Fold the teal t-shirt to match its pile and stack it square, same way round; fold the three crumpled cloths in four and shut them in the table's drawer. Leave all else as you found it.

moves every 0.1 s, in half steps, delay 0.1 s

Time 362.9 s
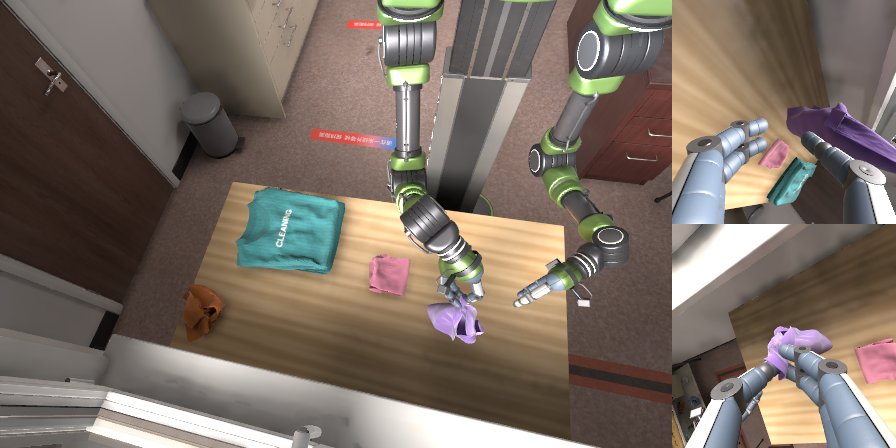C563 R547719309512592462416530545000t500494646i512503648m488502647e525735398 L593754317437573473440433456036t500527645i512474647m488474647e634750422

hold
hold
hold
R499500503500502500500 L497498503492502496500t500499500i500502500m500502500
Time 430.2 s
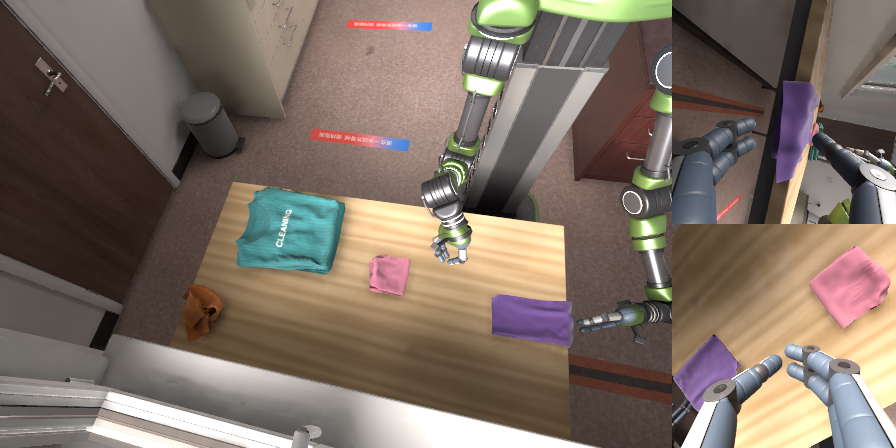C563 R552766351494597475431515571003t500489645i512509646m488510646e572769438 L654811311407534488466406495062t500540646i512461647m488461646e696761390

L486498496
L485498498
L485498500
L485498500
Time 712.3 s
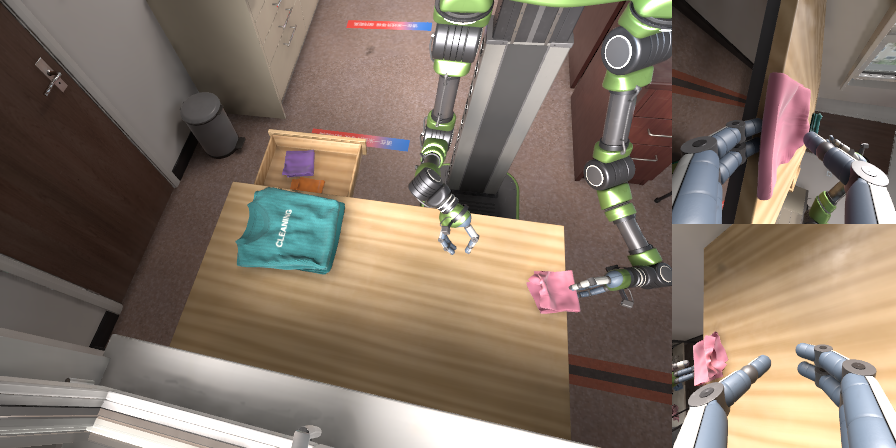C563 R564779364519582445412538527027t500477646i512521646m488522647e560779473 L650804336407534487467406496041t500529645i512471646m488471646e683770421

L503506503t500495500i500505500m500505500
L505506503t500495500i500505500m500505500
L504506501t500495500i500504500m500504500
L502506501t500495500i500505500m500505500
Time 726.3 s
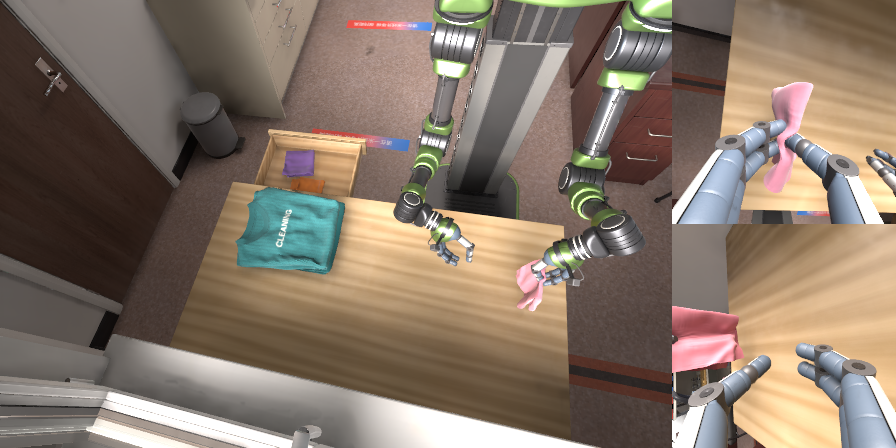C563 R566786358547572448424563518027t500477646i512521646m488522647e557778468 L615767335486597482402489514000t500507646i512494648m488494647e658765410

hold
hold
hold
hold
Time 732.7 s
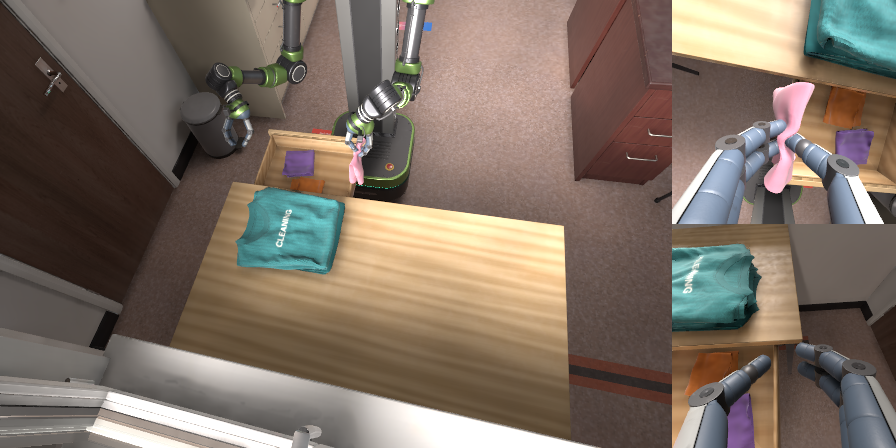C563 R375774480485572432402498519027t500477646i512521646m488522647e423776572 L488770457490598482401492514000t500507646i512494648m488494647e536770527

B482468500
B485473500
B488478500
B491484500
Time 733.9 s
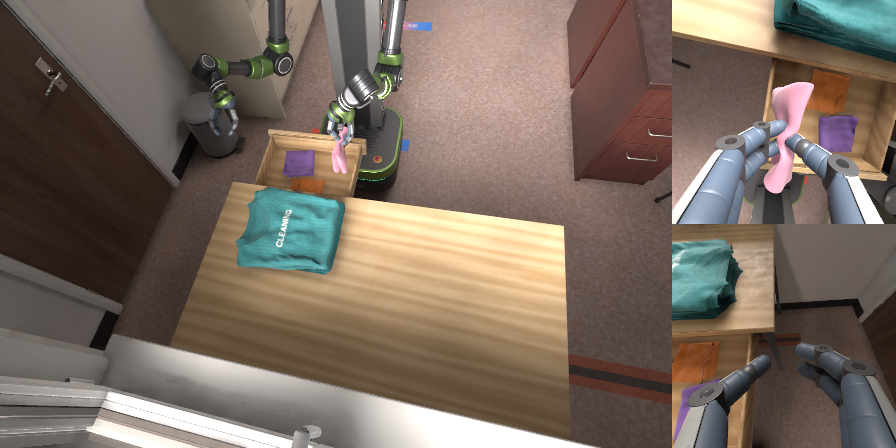C563 R362774492485572432402498519027t500477646i512521646m488522647e407776586 L474770469490598482401492514000t500507646i512494648m488494647e520770541

hold
hold
hold
hold
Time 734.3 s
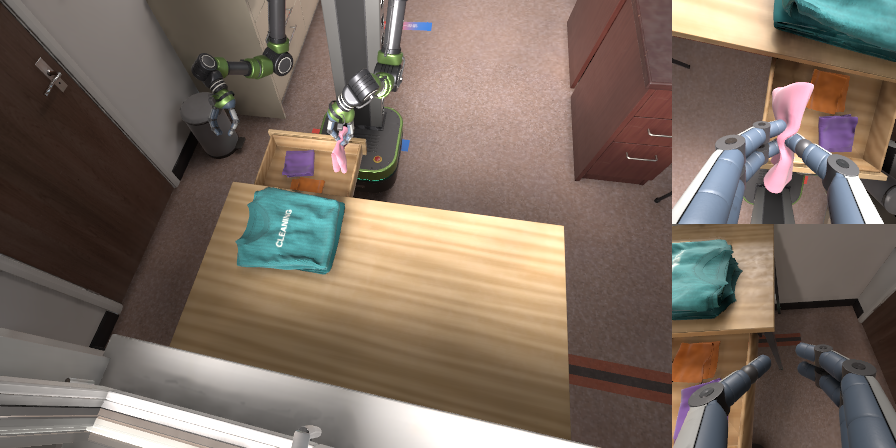C563 R362774492485572432402498519027t500477646i512521646m488522647e407776586 L474770470490598482401492514000t500507646i512494648m488494647e520770541

hold
hold
hold
hold
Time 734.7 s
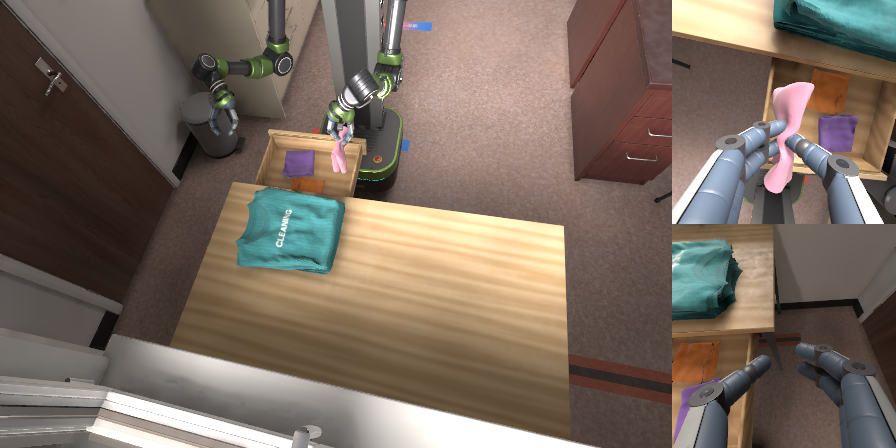C563 R362774492485572432402498519027t500477646i512521646m488522647e407776586 L474770470490598482401492514000t500507646i512494648m488494647e520770541

hold
L502506508499500498500
L504516513499500496500
L506530521498500492500
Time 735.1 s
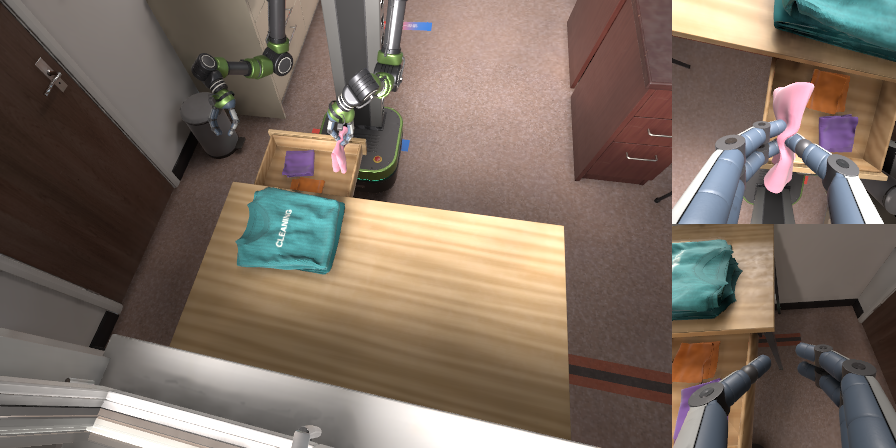C563 R362774492485572432402498519027t500477646i512521646m488522647e407776586 L474770470490598482401493514000t500507646i512494648m488494647e520770541

L508540527497500490500
L509546529497500489500
L507550531497500489500
L507550531497500489500
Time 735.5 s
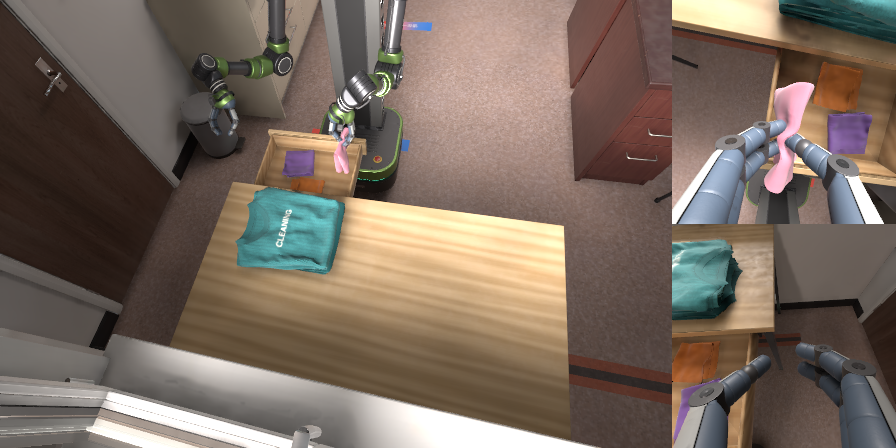C563 R362774492485572432402498519027t500477646i512521646m488522647e407776586 L476777474496598481401498514000t500507646i512494648m488494647e521772547

L508550533498500488500
L510550533498500488500
L510550533499500490500
L508542527497500490500
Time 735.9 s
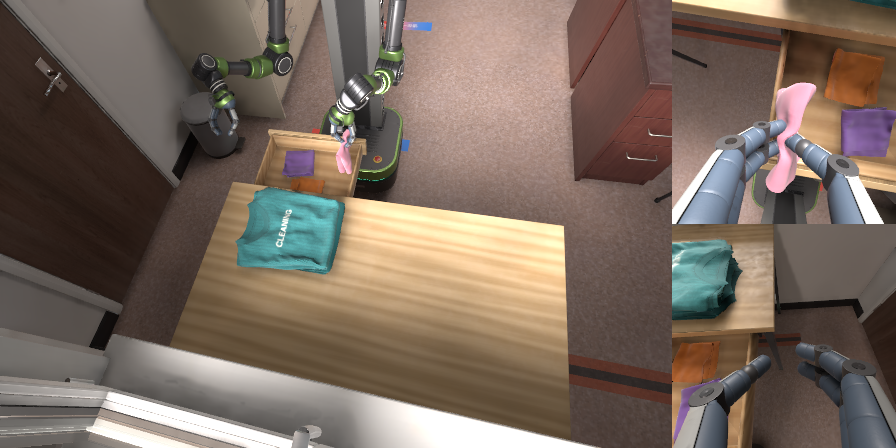C563 R362774492485572432402498519027t500477646i512521646m488522647e407776586 L477786479503598479401506514000t500507646i512494648m488494647e522775554

L507532523
L504518513
L502508508499500498500
hold
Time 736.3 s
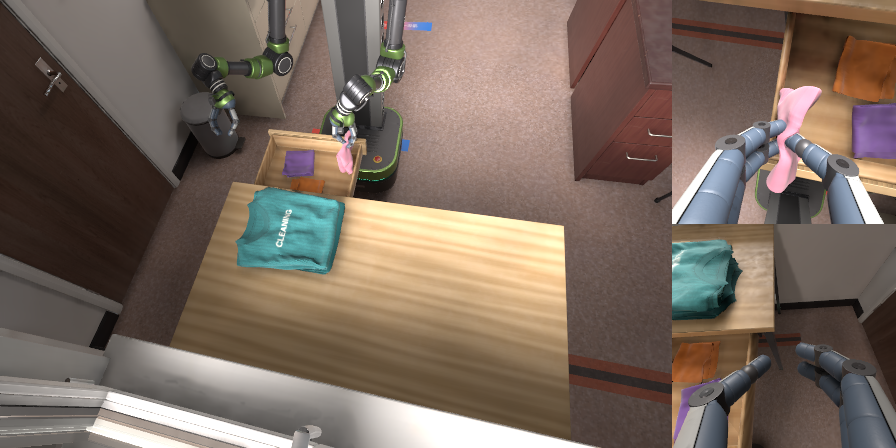C563 R362774492485572432402498519027t500477646i512521646m488522647e407776586 L478791482506597478401509514000t500507646i512494648m488494647e524777560

L501500502
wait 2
L502504501
L502512501499500498500
L502524501499500496500
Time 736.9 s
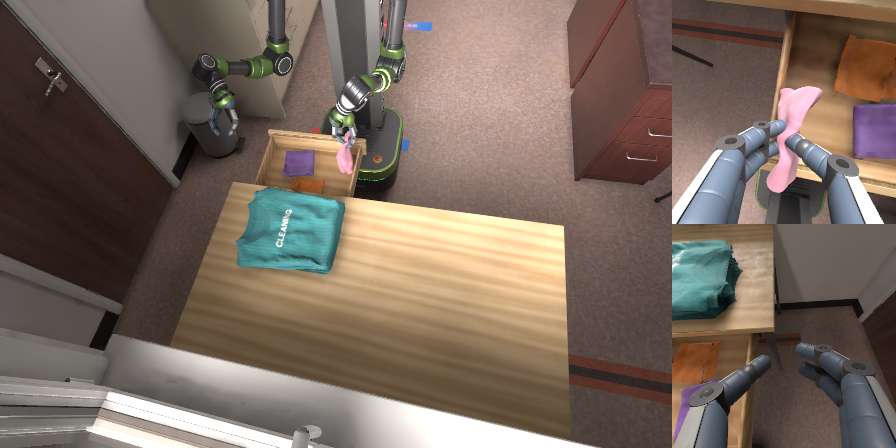C563 R362774492485572432402498519027t500477646i512521646m488522647e407776586 L478791482507597478401510514000t500507646i512494648m488494647e524777560

L502530501498500494500
L501536502498500492500
L499536502498500492500
L492536502497502490500
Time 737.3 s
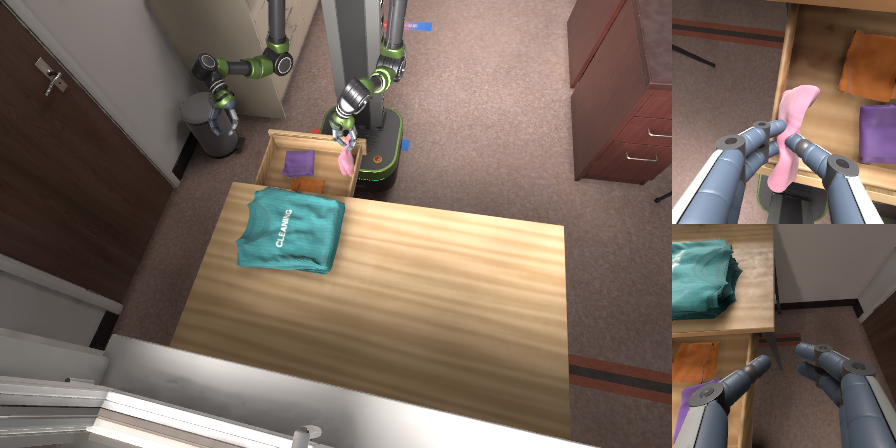C563 R362774492485572432402498519027t500477646i512521646m488522647e407776586 L478796482509597478402513514000t500507646i512494648m488494647e524777562

L489534503497500490500
L481530506499500490500
L477528507497500490500
L473524508497500490500
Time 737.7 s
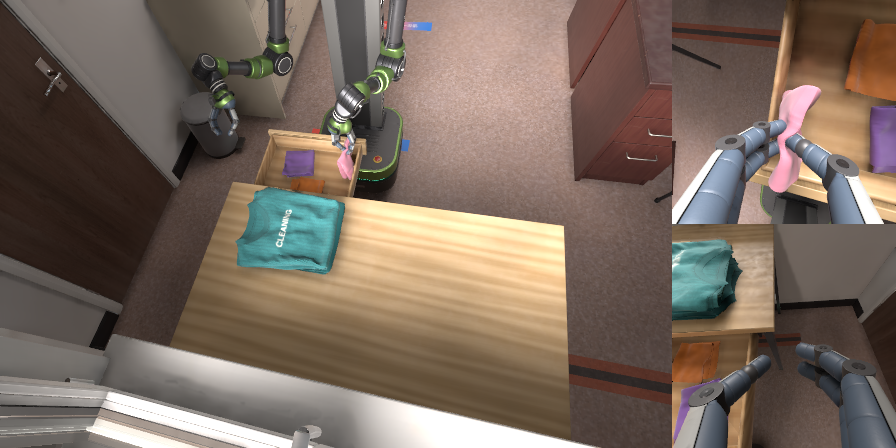C563 R362774492485572432402498519027t500477646i512521646m488522647e407776586 L476802483515596477403518514000t500507646i512494648m488494647e524777563

L471522509498500492500
L469518509498500492500
L469518507498500492500
L469520509498500492500
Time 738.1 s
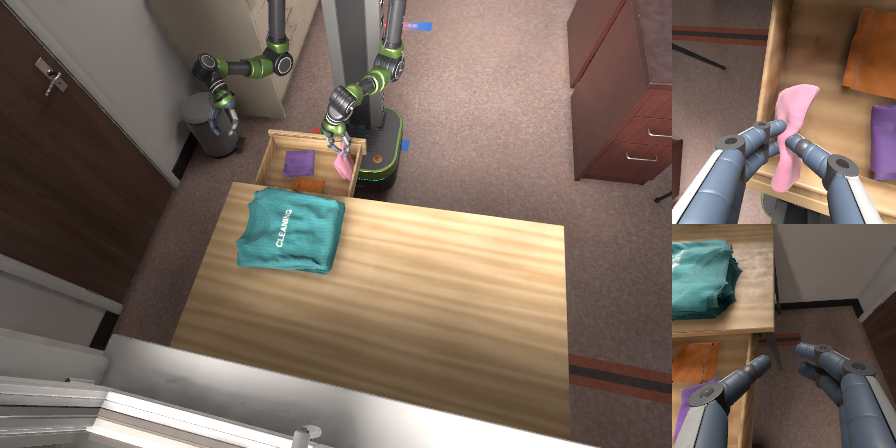C563 R362774492485572432402498519027t500477646i512521646m488522647e407776586 L471806484520595476404524514000t500507646i512494648m488494647e522777563

L469520509498500492500
L469520509498500492500
L469520509498500492500
L469520507498500492500
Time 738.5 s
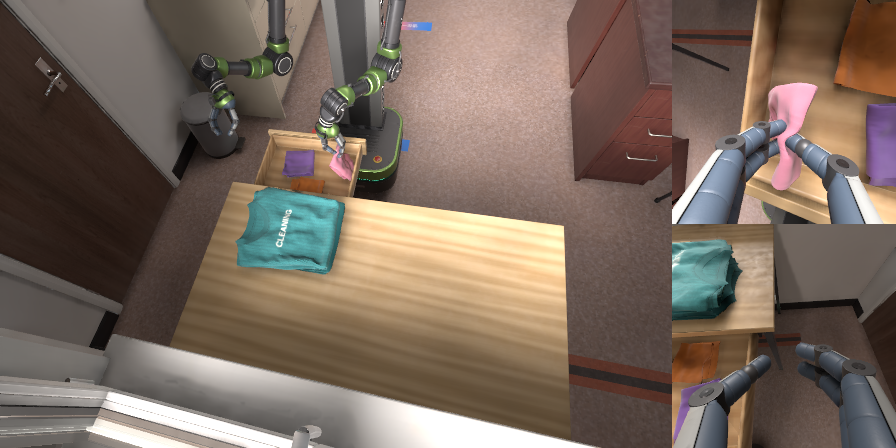C563 R362774492485572432402498519027t500477646i512521646m488522647e407776586 L466809485525594475405529513000t500507646i512494648m488494647e520777563

L469520507498502492500
L471520507498500492500
L471522509500500492500
L471522509499500490500
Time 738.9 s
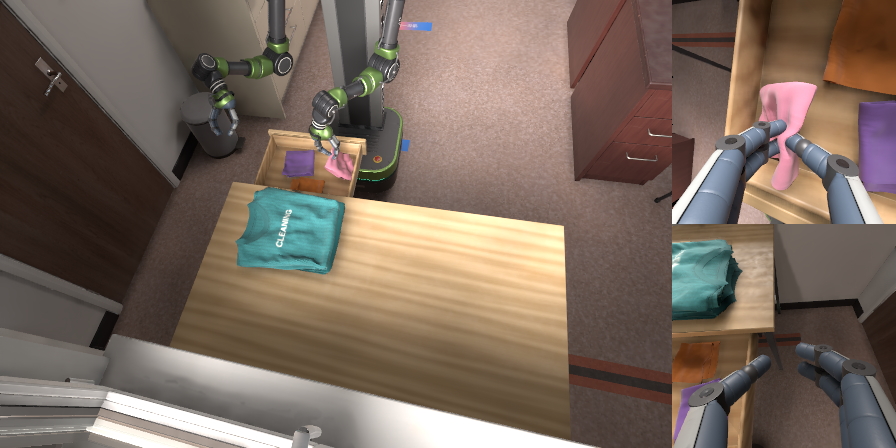C563 R362774492485572432402498519027t500477646i512521646m488522647e407776586 L461813486529592473407533513000t500507646i512494648m488494647e517776561

L469520509497500490500
L469520509497500489500
L469520509497500489500
L469520509497500489500
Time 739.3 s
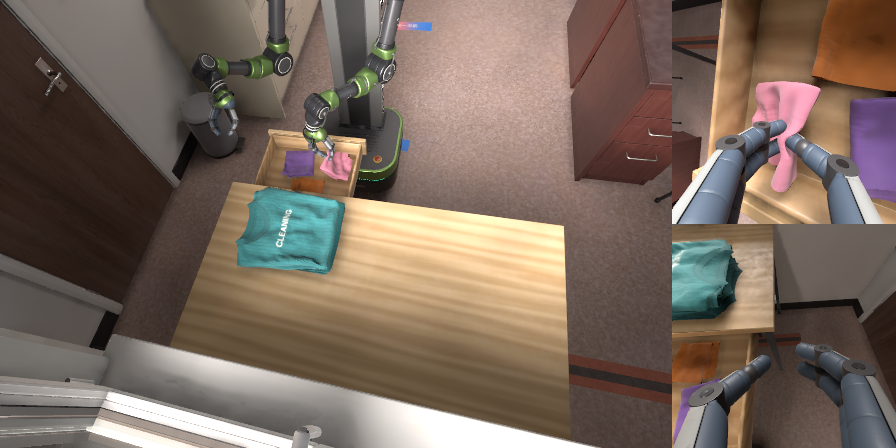C563 R362774492485572432402498519027t500477646i512521646m488522647e407776586 L456817487535590472409539512000t500507646i512494648m488494647e513775560

L471522509497500489500
L469522509498500488500
L469520507498500486500
L469520507497500484500
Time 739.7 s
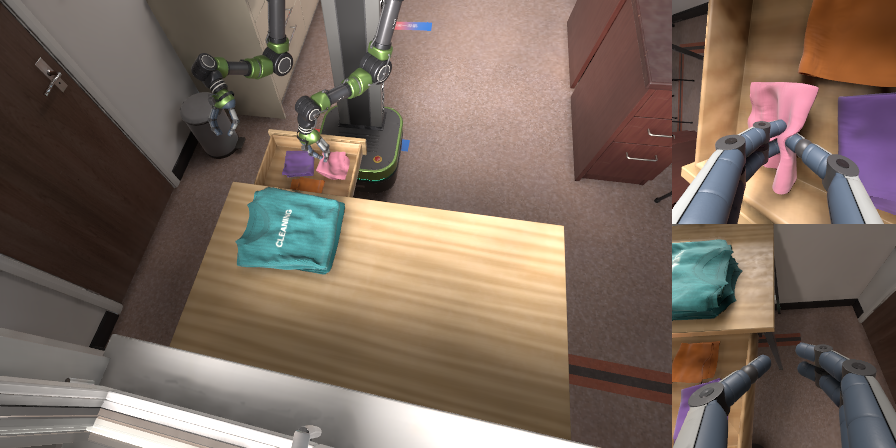C563 R362774492485572432402498519027t500477646i512521646m488522647e407776586 L451820488541586471412546512000t500507646i512494648m488494647e508773559

L469518507495502485500
L475516507496500487500
L481512506497500489500
L489506505
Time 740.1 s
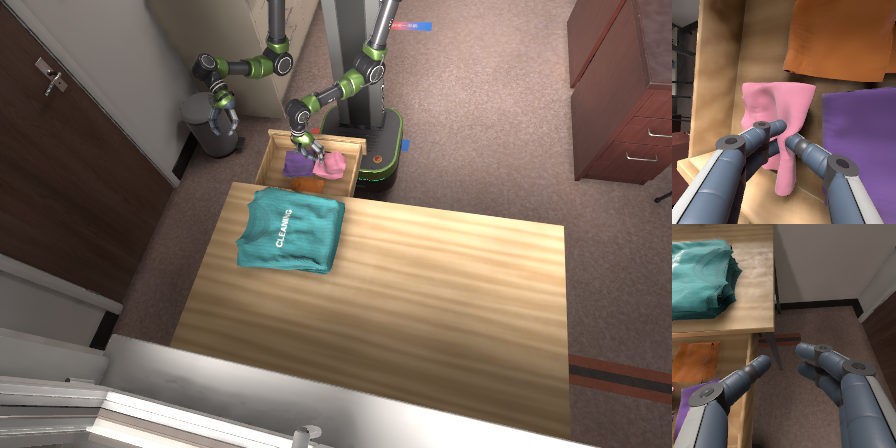C563 R362774492485572432402498519027t500477646i512521646m488522647e407776586 L445824489549582469417554511000t500507646i512494648m488494647e502771557

L495502504
hold
hold
hold
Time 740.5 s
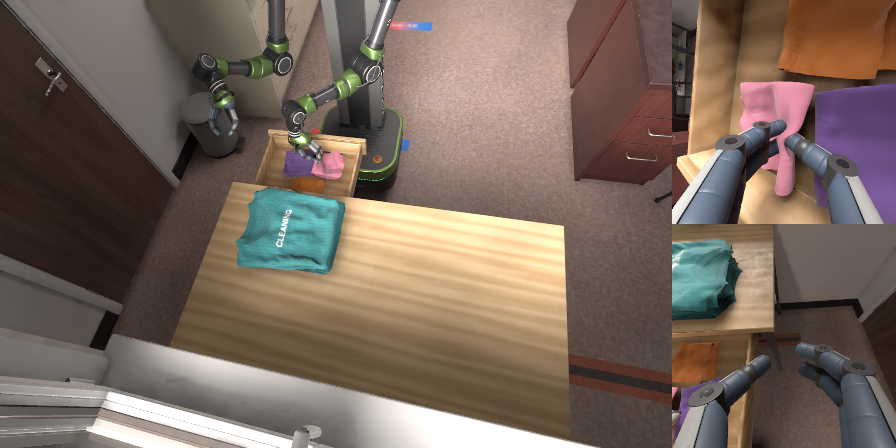C563 R362774492485572432402498519027t500477646i512521646m488522647e407776586 L444825490551580469418557510000t500507646i512494648m488494647e500770556

Lt500486493i500512494m500511494
Lt500497497i500502497m500501497
Lt500509500i500491499m500490499
Lt500514500i500487499m500487499
Lt500515501i500486500m500487501
Lt500508500i500492500m500493500
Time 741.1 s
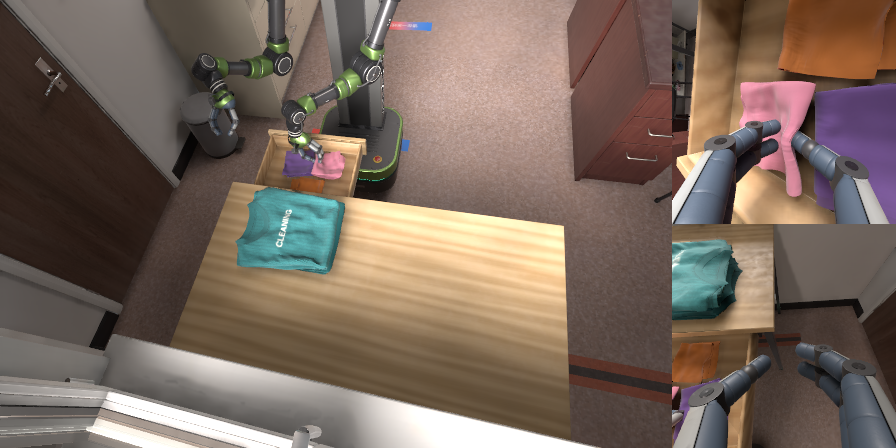C563 R362774492485572432402498519027t500477646i512521646m488522647e407776586 L444825490551580469418557510014t500516645i512485646m488485646e500770556

Lt500502500m500497500
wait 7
L492498502501500502500
L483496505501500504500
L469492507500500508500
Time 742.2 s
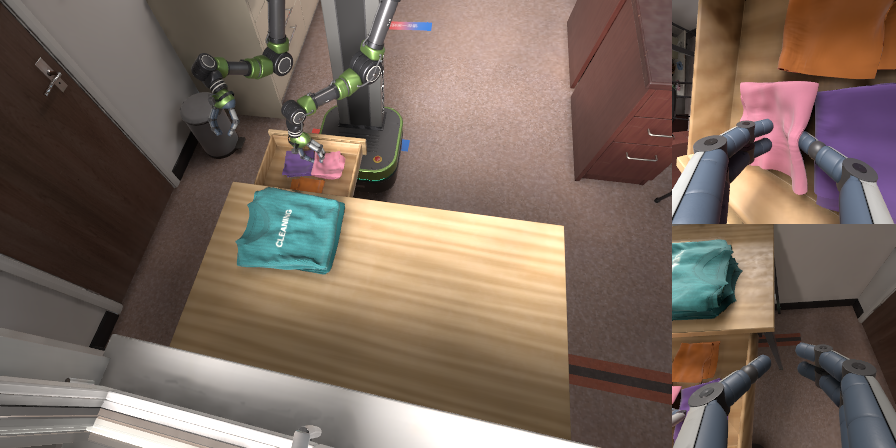C563 R362774492485572432402498519027t500477646i512521646m488522647e407776586 L444825490551580469418557510024t500521645i512480646m488480646e500770556

L459486510502500512500
L459474510503500518500
L466464506504500522500
L482454501505500524500
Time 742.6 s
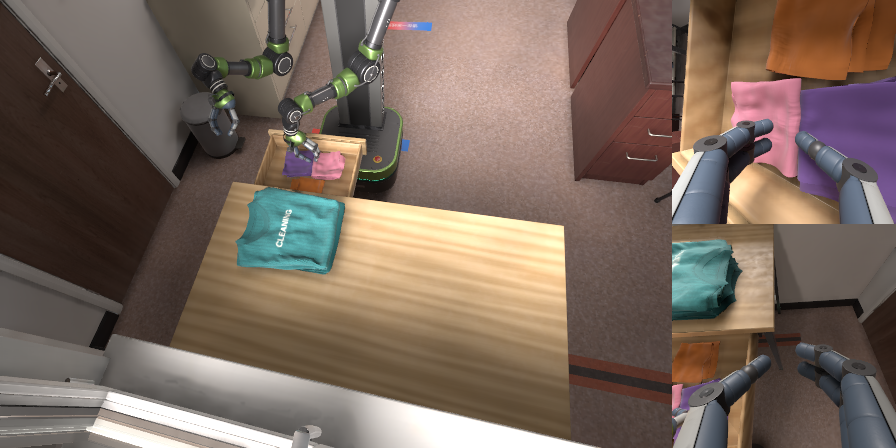C563 R362774492485572432402498519027t500477646i512521646m488522647e407776586 L437823491547583470415552511024t500521645i512480646m488480646e497769555

L496448495504500522500
L508444491504500520500
L514442490504500520500
L517444488503500518500
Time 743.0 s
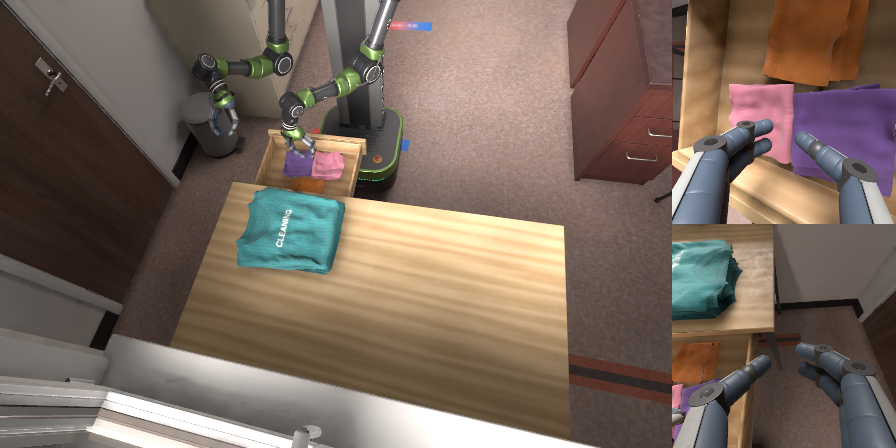C563 R362774492485572432402498519027t500477646i512521646m488522647e407776586 L435815491536589472409540512024t500521645i512480646m488480646e500770555

L519446488505502515500
L525450486505500515500
L531452484505500515500
L535454483503500516500
